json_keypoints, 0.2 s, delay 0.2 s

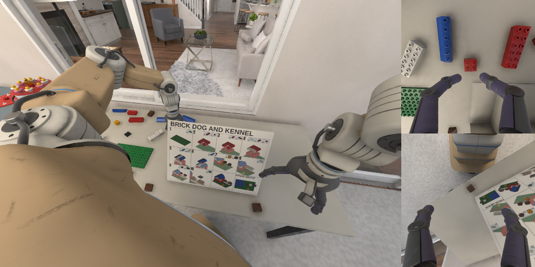R 345 -40 243, 0 0 -100, 0 100 0, 126, tips 0 -74 146, 0 74 147. L 366 494 71, 0 0 -100, 59 -81 0, 34, tips 0 30 145, 0 -20 144. Base. Head 42 48. Camera 81 56 639, 49 44 -75, 67 -74 0
{"right": {"points": [344.9, -39.6, 363.0, 344.5, -112.8, 243.1, 344.7, 33.3, 242.8], "thumb": [0.0, -74.4, 146.1], "index": [0.0, 73.6, 146.7]}, "left": {"points": [366.4, 493.8, 191.0, 382.3, 472.6, 71.0, 350.6, 515.7, 71.1], "thumb": [0.0, 29.9, 144.6], "index": [0.0, -20.2, 144.2]}, "base": [0.0, 0.0, 0.000], "head": [0.731, 0.839]}

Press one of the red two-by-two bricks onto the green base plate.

{"right": {"points": [344.8, -39.3, 363.0, 344.5, -112.7, 243.2, 344.6, 33.4, 242.8]}, "left": {"points": [366.4, 493.8, 191.0, 386.1, 467.5, 71.0, 346.9, 520.8, 71.1], "thumb": [0.0, 30.8, 146.6], "index": [0.0, -31.3, 146.8]}, "base": [0.0, -0.1, 0.000], "head": [0.729, 0.839]}
